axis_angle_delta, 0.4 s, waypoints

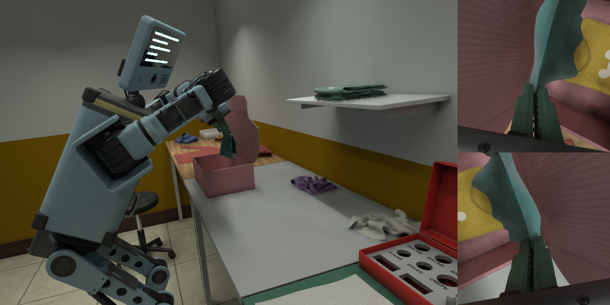R 489 89 257, 46 9 -88, 89 -7 45, 3. L 487 197 255, 47 -8 -88, -88 -4 -46, 4. Base. Camera 152 -1104 466, 26 94 -24, 95 -29 -10

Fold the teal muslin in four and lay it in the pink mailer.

right position: 0.0 -0.1 0.0; gripper: 0.5
left position: 0.0 0.0 0.1; gripper: 0.5
base: 0.0 1.4 0.0
